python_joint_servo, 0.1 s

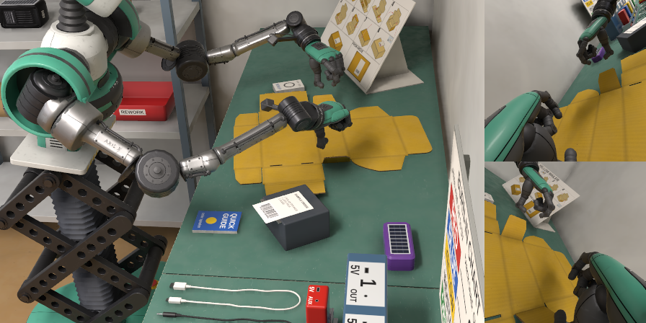R joints 63 16 -42 70 71 -51 -32, 668 22 100, 21 32 -92, 50 77 38, 31, tips 16 15 107, 16 79 108, 6 44 74, -10 40 66, -22 39 60. L joints 50 29 -3 69 78 -76 -57, 652 264 107, 23 -34 -91, -56 72 -41, 31, tips 16 -15 107, 16 -78 107, 6 -43 74, -10 -40 66, -22 -39 60. Torso joints 202. Base. Camera 708 -1508 982, -15 84 -53, 99 13 -8
right.servo_j([1.098, 0.279, -0.737, 1.217, 1.234, -0.885, -0.561])
right.gripper.move(0.031)
right.move_thumb(0.016, 0.015, 0.107)
right.move_index(0.016, 0.079, 0.108)
right.move_middle(0.006, 0.044, 0.074)
right.move_ring(-0.010, 0.040, 0.066)
right.move_little(-0.022, 0.039, 0.060)
left.servo_j([0.864, 0.505, -0.060, 1.211, 1.362, -1.324, -0.989])
left.gripper.move(0.031)
left.move_thumb(0.016, -0.015, 0.107)
left.move_index(0.016, -0.078, 0.107)
left.move_middle(0.006, -0.043, 0.074)
left.move_ring(-0.010, -0.040, 0.066)
left.move_little(-0.022, -0.039, 0.060)
torso.move(0.202)
base.move(0.000, 0.000, 0.000)

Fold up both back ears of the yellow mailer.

right.servo_j([1.228, 0.164, -0.723, 0.856, 1.363, -0.965, -0.853])
right.move_middle(0.006, 0.044, 0.075)
right.move_little(-0.021, 0.039, 0.060)
left.servo_j([0.884, 0.525, -0.063, 1.145, 1.319, -1.290, -0.984])
left.move_index(0.016, -0.078, 0.108)
left.move_ring(-0.010, -0.040, 0.067)
left.move_little(-0.021, -0.040, 0.059)
